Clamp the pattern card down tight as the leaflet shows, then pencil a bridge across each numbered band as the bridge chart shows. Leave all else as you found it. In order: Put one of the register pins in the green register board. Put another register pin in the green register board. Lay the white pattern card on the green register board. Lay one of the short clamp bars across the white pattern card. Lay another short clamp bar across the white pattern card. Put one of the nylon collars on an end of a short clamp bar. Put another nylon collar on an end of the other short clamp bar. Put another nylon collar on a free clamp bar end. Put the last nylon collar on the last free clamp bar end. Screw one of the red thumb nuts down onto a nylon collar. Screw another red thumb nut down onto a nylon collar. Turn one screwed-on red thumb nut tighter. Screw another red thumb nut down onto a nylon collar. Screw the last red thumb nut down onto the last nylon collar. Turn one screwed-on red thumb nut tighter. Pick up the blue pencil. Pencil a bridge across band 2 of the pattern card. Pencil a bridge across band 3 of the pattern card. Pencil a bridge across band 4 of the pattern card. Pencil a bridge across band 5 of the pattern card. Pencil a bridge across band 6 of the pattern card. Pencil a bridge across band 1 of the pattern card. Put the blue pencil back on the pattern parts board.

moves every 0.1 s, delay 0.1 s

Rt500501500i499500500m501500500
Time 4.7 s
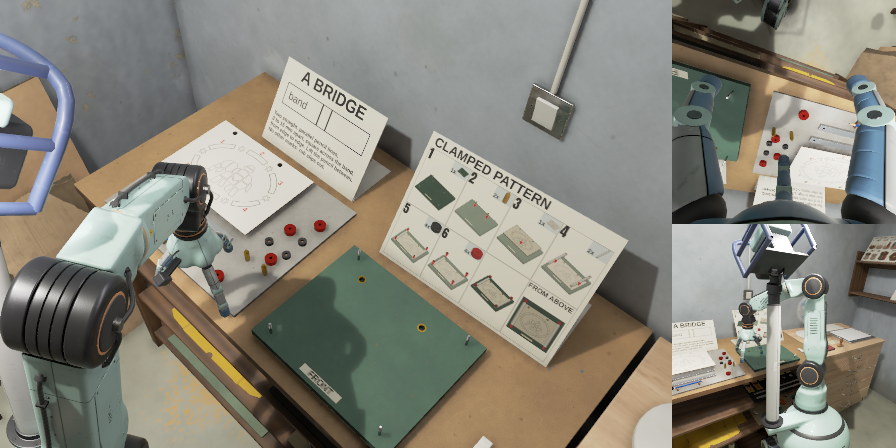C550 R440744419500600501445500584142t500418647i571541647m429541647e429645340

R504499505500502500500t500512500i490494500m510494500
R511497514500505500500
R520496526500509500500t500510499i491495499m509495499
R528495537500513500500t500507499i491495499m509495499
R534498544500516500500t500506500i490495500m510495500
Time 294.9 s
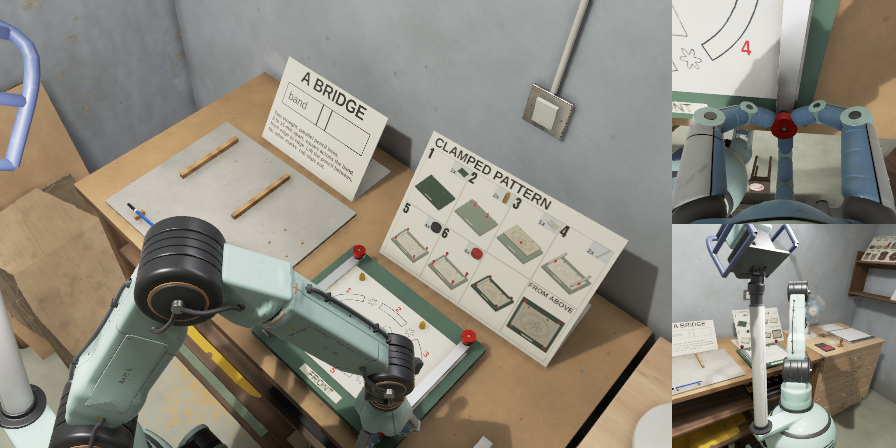C550 R521774359501600500520500402020t500481631i517506631m487511631e455656361

R499499501500542500500i478494485
R499499500500543500500
R499499500500542500500i477497485m515483485
R499499500500542500500
R499499501499542500500i476499485m515482485
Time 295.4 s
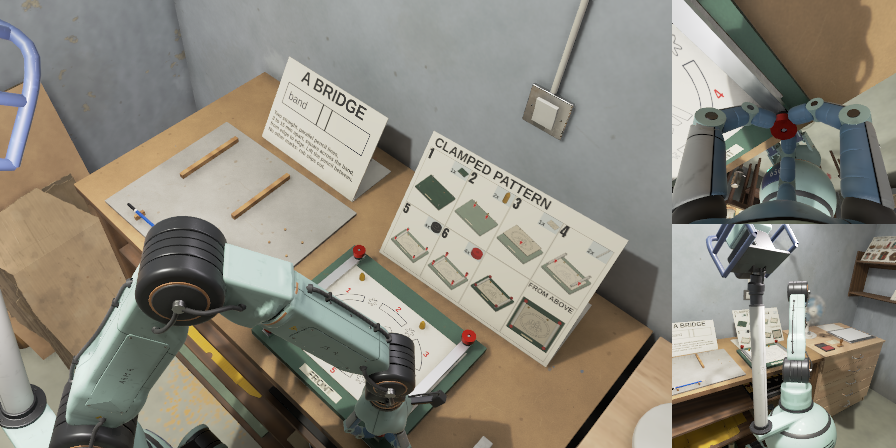C550 R521774359501600500445500416020t500482630i517504631m488513631e455656361

R499499501499542500500
R499499501500542500500
R499499501500543500500i475500485m514481485
R499499501500540500500
R499499501500525500500i475503485m513478484
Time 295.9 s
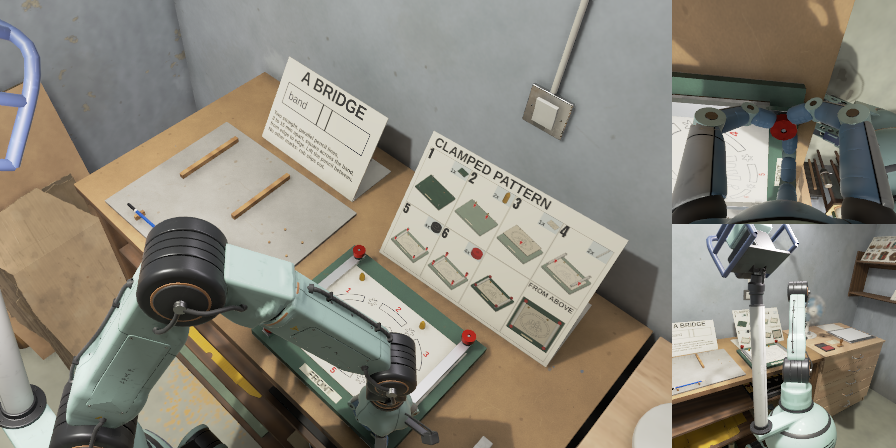C550 R522775359500600499402500478020t500482630i517502631m489515631e455656361

hold
R500500501500494500500i474505485m512477484
hold
Ri474505485m511476484
hold
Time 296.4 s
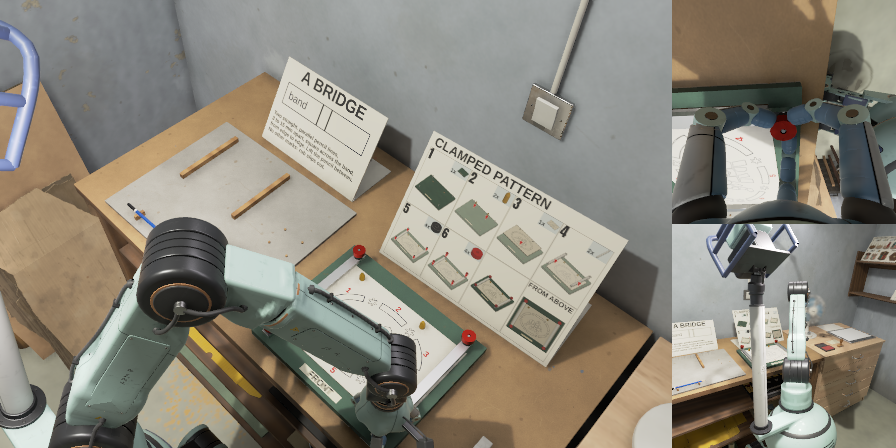C550 R522775358500600500402500479019t500482630i516504631m487514631e455656361

hold
R500500501500500500500i474506485m512475484
hold
R500500501
hold
Ri489491492m512477483
Rt500514492i496489495
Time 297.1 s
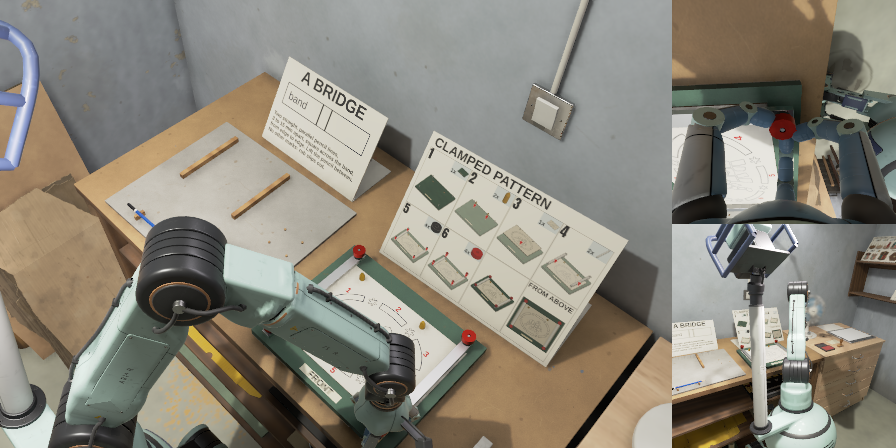C550 R521775359500600500402500479019t500481630i501517628m487510631e455656361

Ri497488495
Rt500509495i497495497m510487491
Rt500502499i499499499m502498499
Rt500498499i501502499m499501500
Rt500496500i503502500m497501500
Rt500495500i510502501m495501500
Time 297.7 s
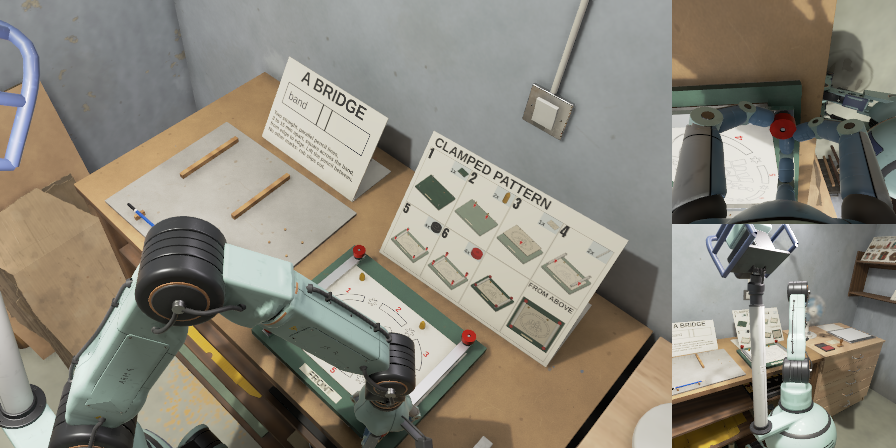C550 R521774359500600500402500479024t500478630i502519628m485513632e455656361

Rt500495501i516500503m494500500
Rt500499502i519496504m493500501
Ri511496503
Ri505495502m499500501
hold
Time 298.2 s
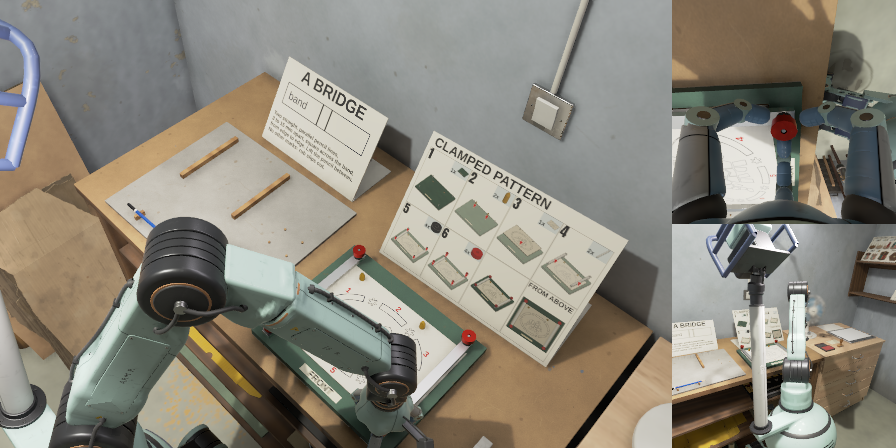C550 R522775359500600500402500479035t500475632i521515632m478513633e455656361

hold
hold
R499487500500494500500t500502500i498498499m502499499
R497475503500485500500t500506498i493495496m508495496
R485474516500475500500t500503499i497498498m504498498
R471481530500467500500t500506497i491495495m509495495
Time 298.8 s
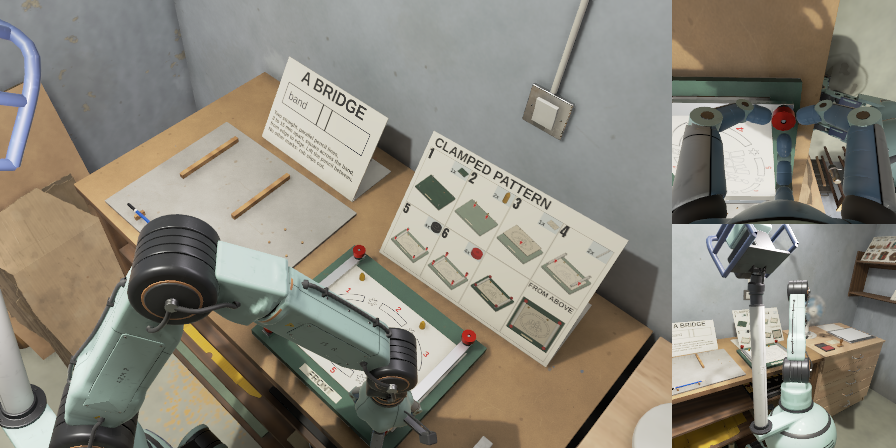C550 R520768360501600500407500464025t500479632i518510631m483510631e449653361

R460488540500463500500t500501500i499500500m501499500
R454493546500462500500t500504499i495497498m505497498
R452496548500461500500t500497502i505503504m495503504
R451497549500461501500t500497502
R452497548501462501500
